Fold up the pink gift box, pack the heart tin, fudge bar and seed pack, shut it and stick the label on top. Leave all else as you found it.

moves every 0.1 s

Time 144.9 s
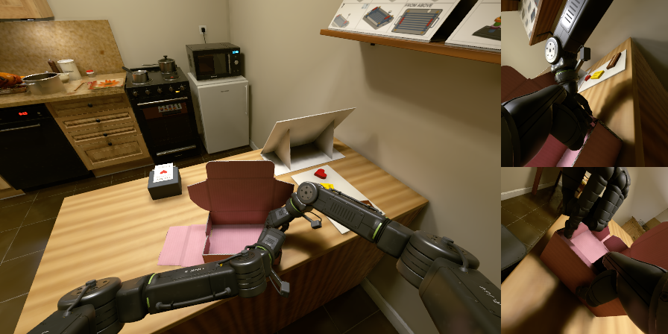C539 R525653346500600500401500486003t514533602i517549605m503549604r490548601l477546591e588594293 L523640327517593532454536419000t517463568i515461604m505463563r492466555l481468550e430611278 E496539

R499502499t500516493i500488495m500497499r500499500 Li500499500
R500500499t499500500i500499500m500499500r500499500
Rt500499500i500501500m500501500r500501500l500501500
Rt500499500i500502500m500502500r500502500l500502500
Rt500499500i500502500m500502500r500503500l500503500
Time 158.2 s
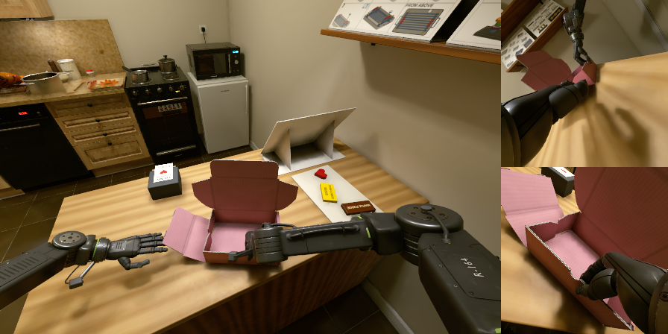C539 R502647323488598486487512598000t514535605i517545605m503544603r489541602l476543591e584583301 L424654324537592513411539478038t545426562i522380581m502371586r485378582l467395570e384586253 E496539

L522478511501504497500m498495493
L514485507500503498500m501496495
L507493503t501500501m504499500
Lm507503505
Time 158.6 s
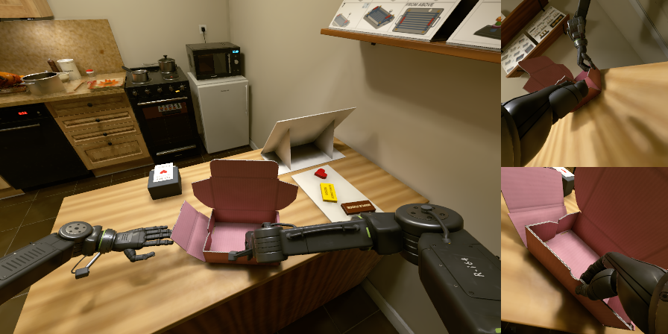C539 R502646323488598486487513598000t514535605i517545605m503544603r489541602l476543591e584583301 L428649327540591512411541481039t545426562i522380581m502369583r485378582l467395570e385585255 E496539

Lm508505507
Lt499500499m507506506
Lt499500499m503500499
Lm498496495
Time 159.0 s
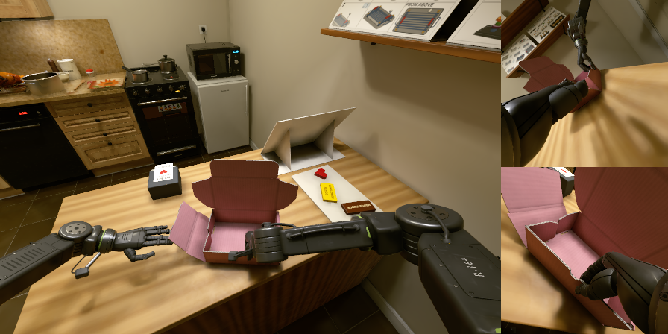C539 R502646323488598486487513598000t514535605i517545605m503544603r489541602l476543591e584583301 L428649327540591512411542481036t545426561i522380581m509375589r485378582l467395570e385585255 E496539

Rt502526487i500488495m501496499 L502499500t504503504i499508509m494512508r501512511l502505506
R501509498t504536478i499482491m501493497r501496498 L508494505500501499500t510519519i496542524m495556515r504541521l508523519
R501511498t505539474i498480489m501492496 L516488512501503498500t501542535i496535522m497556513r504537518l508520517
R501512498 L522484517501504497500t473564538i497528512m499528505r503522507
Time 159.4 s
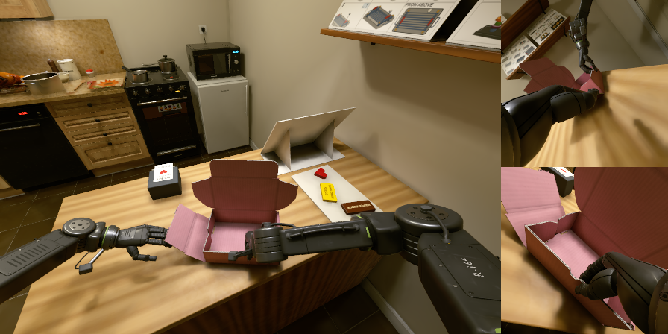C539 R502647324488598486487512598000t514535605i518545605m504544603r490541601l476543591e584583301 L431646329542590511411543483020t553453588i518414604m504426604r489414602l475415587e385586256 E496539

R501513498 L525482519501505496500t462555526m499504500r501508501l503506503
R501514498 L525483518501506496500t466537509i499504501m500496501
L526485516501508495500t485518500m500497500
L528488514501508494500t493508499i500499500m500496500
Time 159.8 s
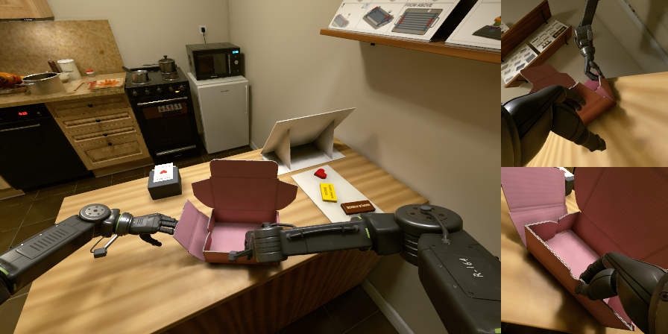C539 R502647324488598486487512598000t515535605i518544604m505543603r490540601l476543591e584583301 L440641335547588509413548490066t516501605i517420606m503423605r490419602l477421590e389587263 E496539

L529491513501508493500t495503499m500496500
R501513497 L530493512500507493500t498501500m500496500e518506520
L530494509500505493500e516505517
L529495508500504494500m500497500l499497499
